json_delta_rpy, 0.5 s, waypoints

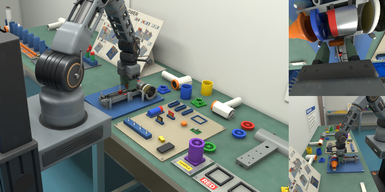R 486 135 58, 0 0 -100, -10 -100 0, 45. Base. Camera -519 -899 787, 64 60 -48, 70 -72 4

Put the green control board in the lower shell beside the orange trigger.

{"arm": {"position": {"x": 0.2, "y": 0.2, "z": 16.3}, "rotation": {"roll": 0.0, "pitch": 0.0, "yaw": -0.8}}}
